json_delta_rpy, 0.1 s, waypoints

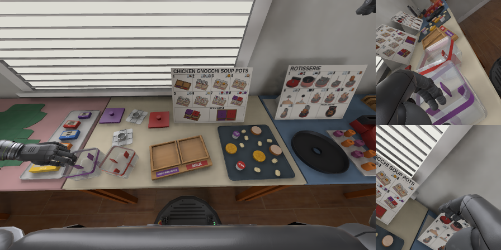R 389 -390 531, 0 0 -100, 100 0 0, 96, tips 15 -12 123, 21 106 124, 4 106 125, -13 107 122, -28 104 102. L 286 503 73, 4 -24 -97, -17 95 -24, 27, tips 15 -26 124, 24 -67 125, 6 -67 125, -10 -40 66, -22 -39 59. Base. Head -1 50. Camera 83 0 587, 62 -1 -79, -1 -100 0

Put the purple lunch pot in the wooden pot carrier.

{"right": {"position": {"x": -0.5, "y": -0.4, "z": 0.1}, "rotation": {"roll": 0.2, "pitch": 0.0, "yaw": -0.1}}, "left": {"position": {"x": -0.9, "y": 0.2, "z": -9.1}, "rotation": {"roll": 0.1, "pitch": -0.1, "yaw": 0.1}, "grip": 0.27, "thumb": {"thumb_x": 0.1, "thumb_y": 0.0, "thumb_z": 0.0}, "index": {"index_x": 0.0, "index_y": -0.2, "index_z": 0.0}, "middle": {"middle_x": 0.0, "middle_y": 0.1, "middle_z": 0.5}, "ring": {"ring_x": 0.0, "ring_y": 0.1, "ring_z": 0.0}, "little": {"little_x": 0.2, "little_y": 0.0, "little_z": -0.1}}, "base": {"forward": 0.4, "left": -0.6, "turn_left": 0.0}, "head": {"pan": -0.1, "tilt": -0.7}}
